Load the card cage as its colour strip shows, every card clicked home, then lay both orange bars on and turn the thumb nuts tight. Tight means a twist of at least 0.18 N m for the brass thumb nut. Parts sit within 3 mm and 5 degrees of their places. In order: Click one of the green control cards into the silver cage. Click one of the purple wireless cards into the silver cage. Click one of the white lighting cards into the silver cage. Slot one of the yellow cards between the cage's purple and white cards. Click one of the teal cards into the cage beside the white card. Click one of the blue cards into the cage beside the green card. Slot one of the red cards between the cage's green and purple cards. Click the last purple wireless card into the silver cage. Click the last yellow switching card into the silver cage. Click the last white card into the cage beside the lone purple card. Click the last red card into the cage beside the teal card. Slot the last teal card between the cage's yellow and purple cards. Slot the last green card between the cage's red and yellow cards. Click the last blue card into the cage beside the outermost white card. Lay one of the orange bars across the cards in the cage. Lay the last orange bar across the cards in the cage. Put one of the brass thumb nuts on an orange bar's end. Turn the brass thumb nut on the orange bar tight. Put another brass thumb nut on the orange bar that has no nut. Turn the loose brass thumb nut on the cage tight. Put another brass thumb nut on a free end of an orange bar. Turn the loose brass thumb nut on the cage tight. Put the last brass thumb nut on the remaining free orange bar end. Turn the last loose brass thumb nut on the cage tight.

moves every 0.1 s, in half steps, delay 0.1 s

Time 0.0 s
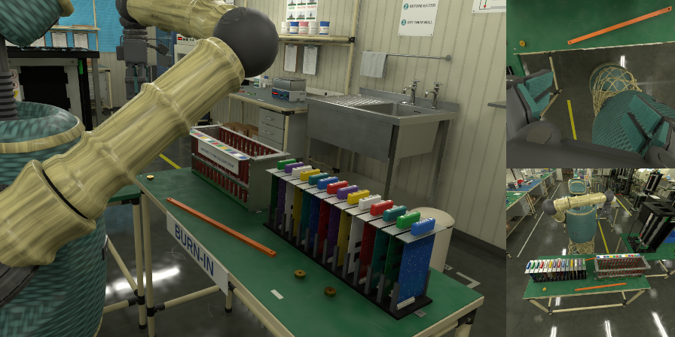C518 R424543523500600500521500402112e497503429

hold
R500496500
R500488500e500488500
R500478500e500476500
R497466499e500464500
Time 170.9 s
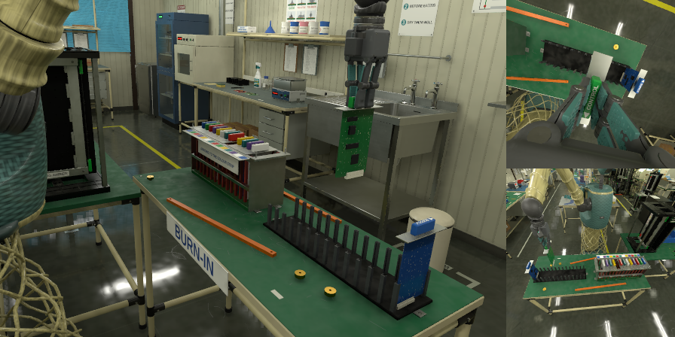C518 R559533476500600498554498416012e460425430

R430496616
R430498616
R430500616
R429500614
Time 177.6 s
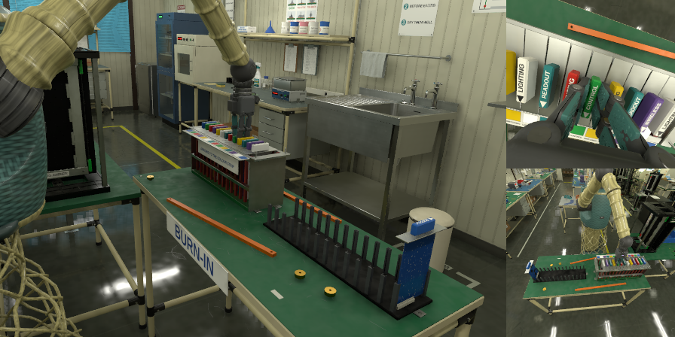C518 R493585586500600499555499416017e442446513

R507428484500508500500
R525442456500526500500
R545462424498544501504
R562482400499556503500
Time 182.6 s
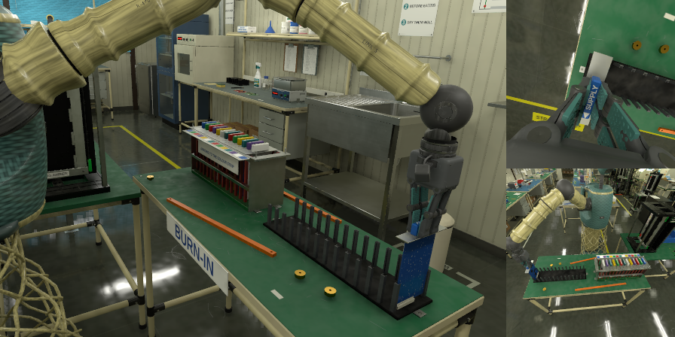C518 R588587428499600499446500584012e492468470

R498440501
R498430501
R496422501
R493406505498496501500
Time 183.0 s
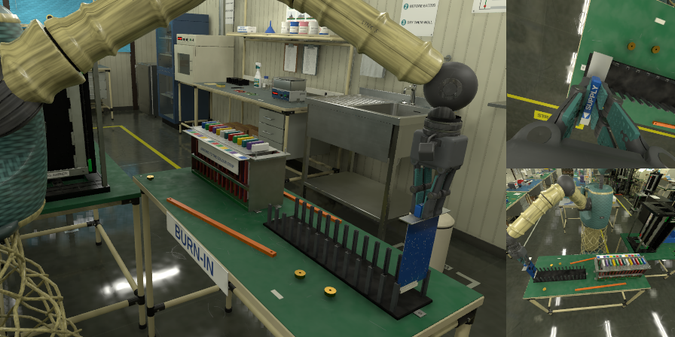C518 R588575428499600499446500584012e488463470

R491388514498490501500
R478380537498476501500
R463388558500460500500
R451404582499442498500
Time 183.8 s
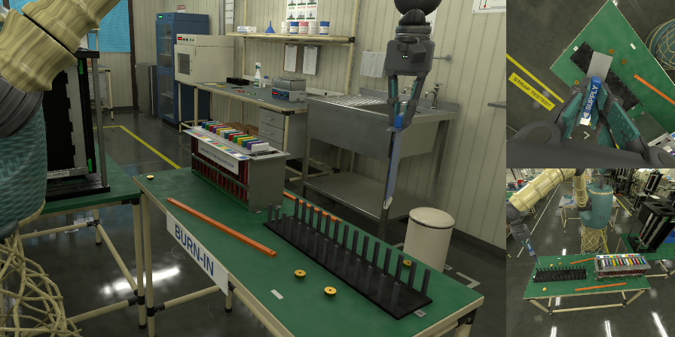C518 R574536451500600498409501541012e463437476

R432480615500418500500
R432486615500418500500
R430490616501416502500
R432496615499418503500
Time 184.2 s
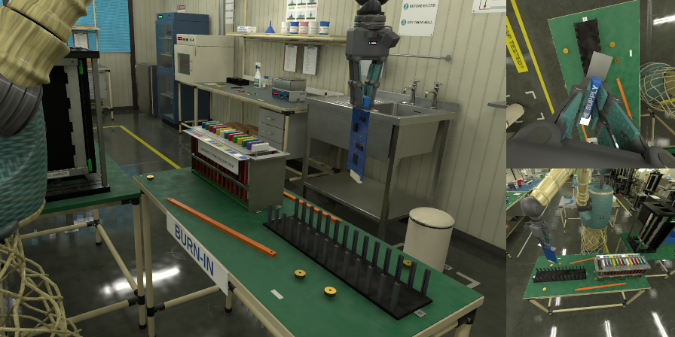C518 R560532475501600498402501482012e448427478

R433500614501420502500
R433500614501420502500
R432498615501418502500
R432496615501418502500
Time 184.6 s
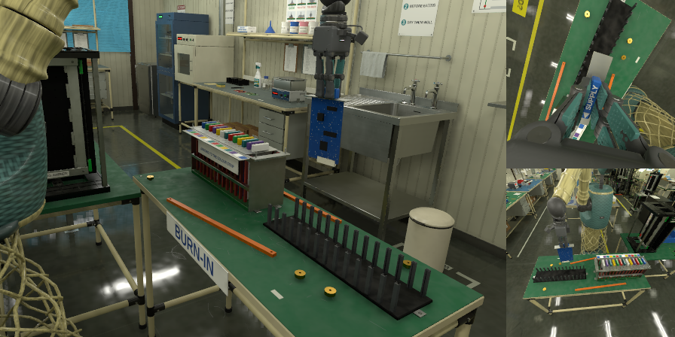C518 R546532500501600498430499429012e438421478

R431498613501420502500
R433500613501420502500
R435500612501420502500
R435498612501420502500
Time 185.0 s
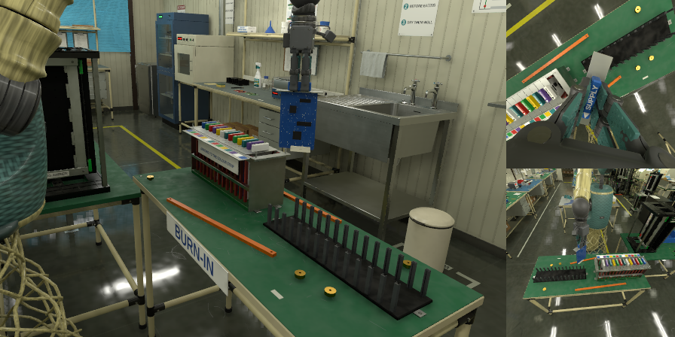C518 R533531522501600498476498403012e434419477

R437500607501424502500
R444506593501434502500
R456510573501448502500
R472514548501466502500
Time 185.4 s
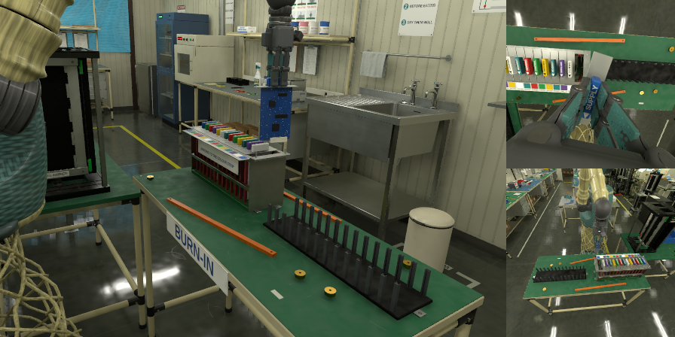C518 R518532547501600498539498408012e434420479

R485518523501482502500
R495514509
R499506503
R500502500500500500500
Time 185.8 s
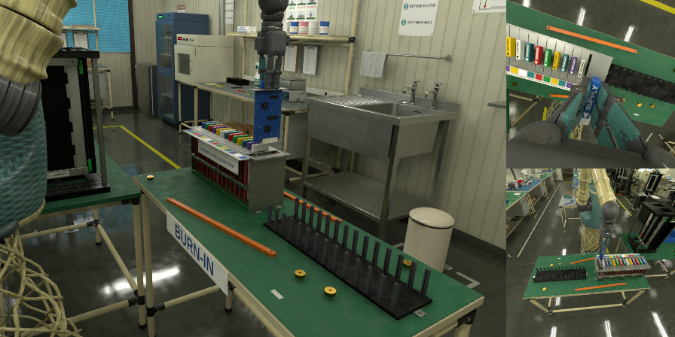C518 R514535554500600498554499416012e437421481

hold
hold
R500498500
R498502501
R498520501
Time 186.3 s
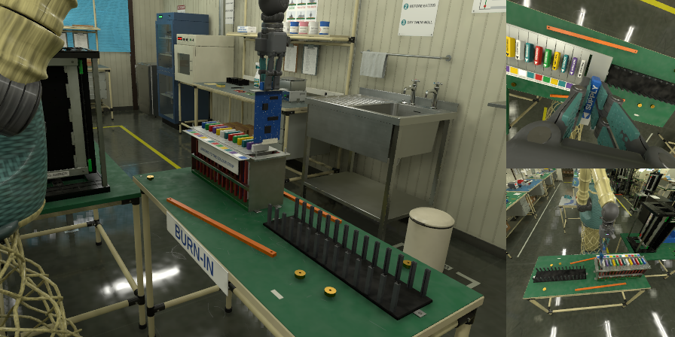C518 R514536554500600498554499416012e437422481

R498540501
R500548500
R500544500
R500534500502500499500
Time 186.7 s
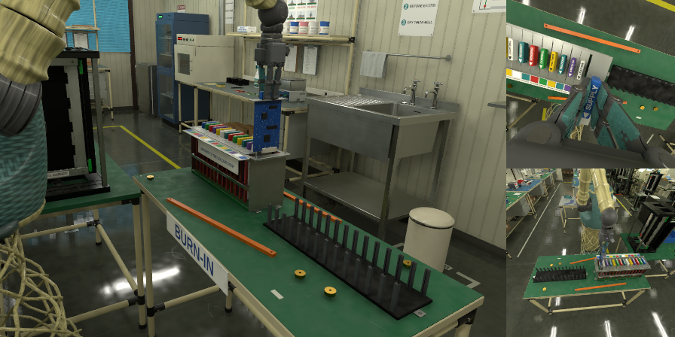C518 R514544554499600498554499416012e439423483

R497524499
R497514499
R500504500
hold
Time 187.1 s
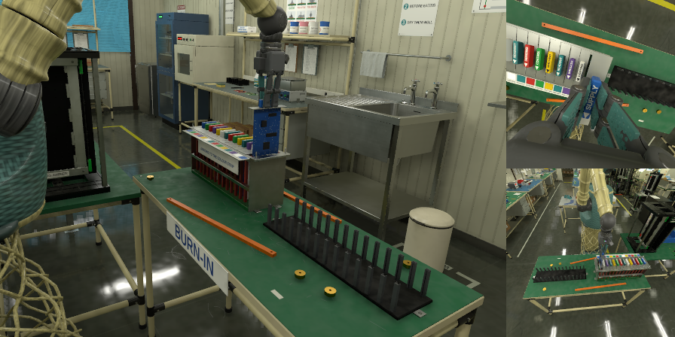C518 R514549554500600499554499416012e441425484

hold
R498528501
R500562500
R501590502
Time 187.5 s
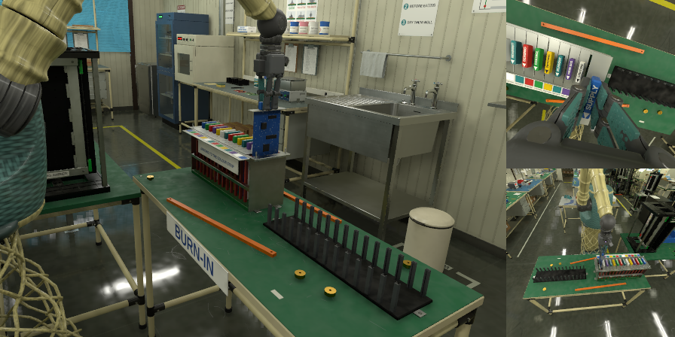C518 R514550554500600499554499416012e441426485

R501600502
R500602500
R500594500
R500576500
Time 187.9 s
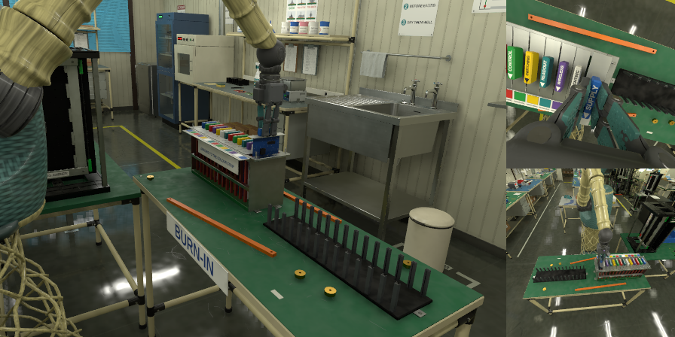C518 R514574554500600499554499416013e448434491

R500556500
R500542500
R500538500
R500532500
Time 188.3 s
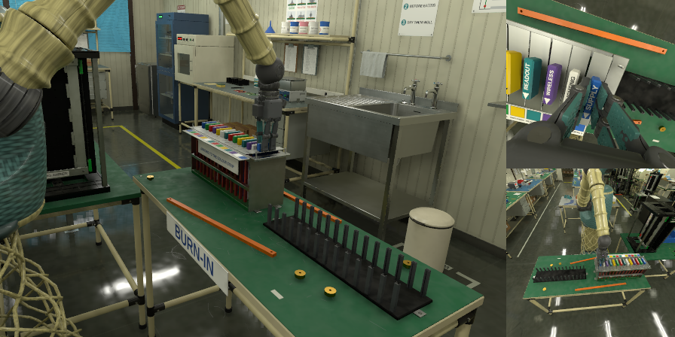C518 R514584554499600499554500416012e453439496

R500526500
R500526500
hold
hold
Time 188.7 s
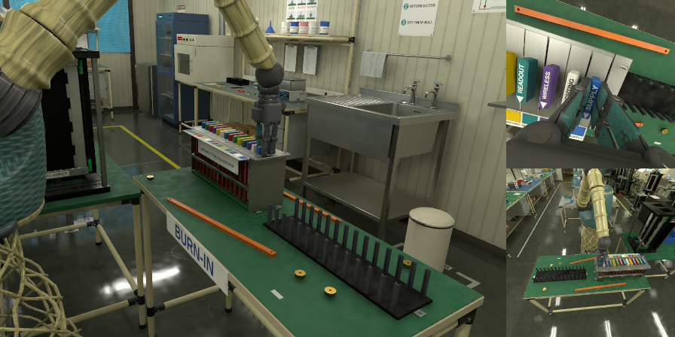C518 R513586554500600499554499416012e454441497

R502510499
R502504499
hold
R501502502498500501510
R501502502498500501505
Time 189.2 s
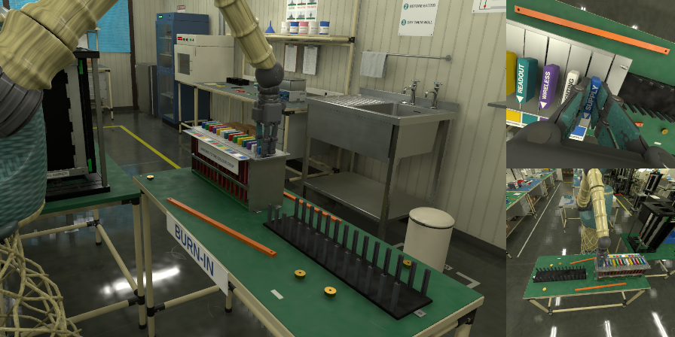C518 R513586554500600499554500416012e453441497

hold
R501504502500500500500
R500500500
R500484500
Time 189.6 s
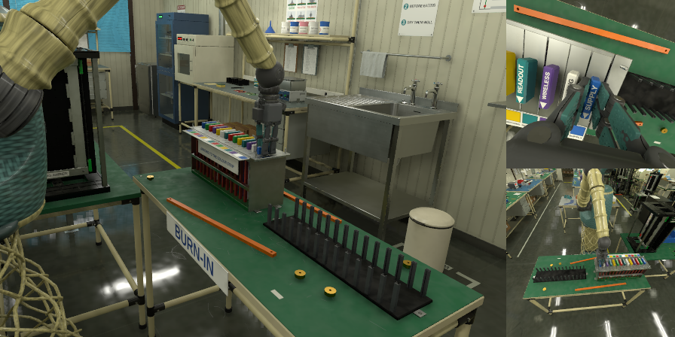C518 R514586554499600499554499416017e454441497

R500464500
R488450498500508500500
R471452497500516500500
R438466496500532500500
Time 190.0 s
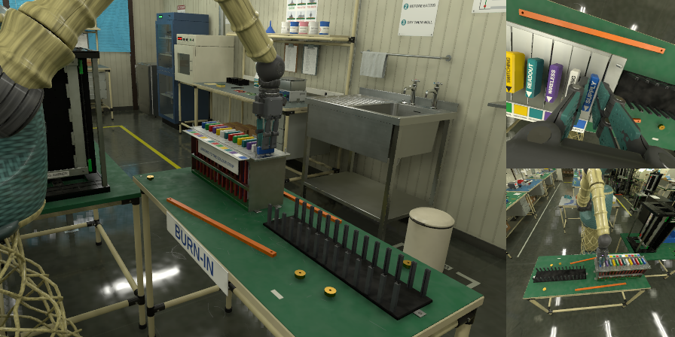C518 R513580554499600499553499415018e451437495

R406478496500546500517
R379486494500552500500
R368492492498556501500
R369500489498556501500
